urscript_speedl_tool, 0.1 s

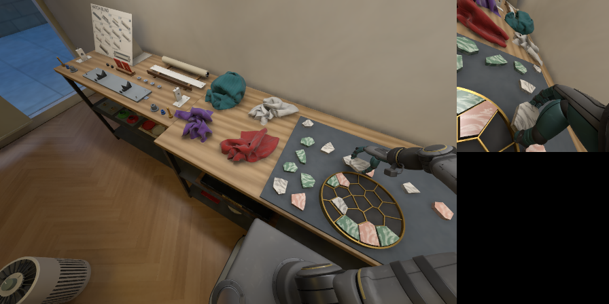R 501 551 328, -3 100 -1, -19 0 98, 53, tips 13 6 104, 17 70 106, 4 73 105. Base. Camera 635, 0 82 57, 100 0 0

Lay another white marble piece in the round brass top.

speedl(in_tool([0.079, -0.199, 0.008, 0.14, 0.01, -1.23]), a=5)
rq_move(134)
set_thumb([0.000, 0.000, 0.000])
set_index([0.000, 0.000, 0.000])
set_middle([0.000, 0.000, 0.000])
set_base([0.000, 0.000, 0.00])
